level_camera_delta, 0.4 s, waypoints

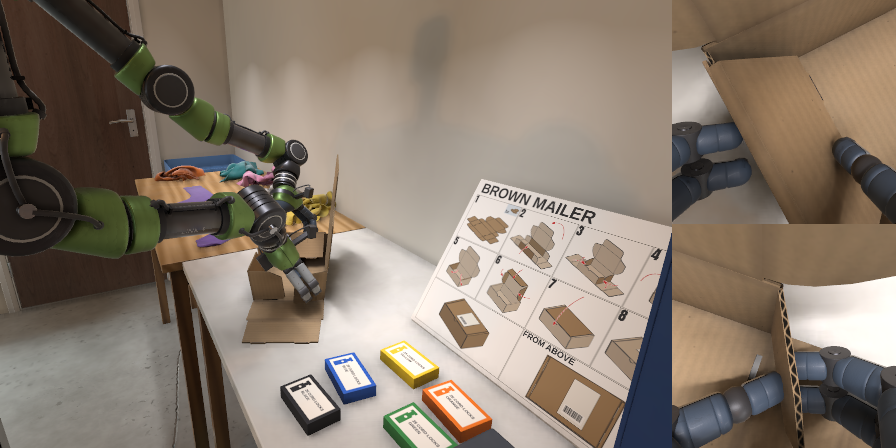R -56 416 769, 48 87 9, 40 -12 -91, 0, tips 0 -7 127, 12 7 130, -12 6 130. L -91 391 999, 32 91 -26, -55 -4 -84, 54, tips 0 42 146, 12 -32 132, -12 -27 130. Base. Camera 1222, 0 32 95, 100 1 0

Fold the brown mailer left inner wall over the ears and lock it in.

R500501500500500500500t500513492i500487493m500486491 L513507493488467485480t500489498i500513496m500506498 B500500500
